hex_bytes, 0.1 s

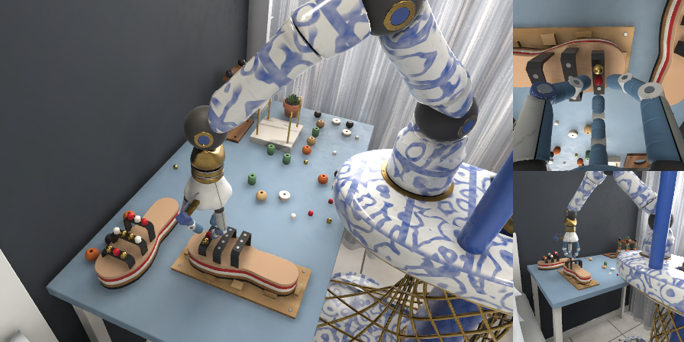R -64 601 515, 0 100 0, -61 0 79, 24, tips 0 -20 146, 18 10 147, -18 10 147. Base. Camera 1490, 4 65 76, 100 -6 0

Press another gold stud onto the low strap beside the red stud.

7D989F7DC7FF8047E3D4E800800800800800800800800800800800800
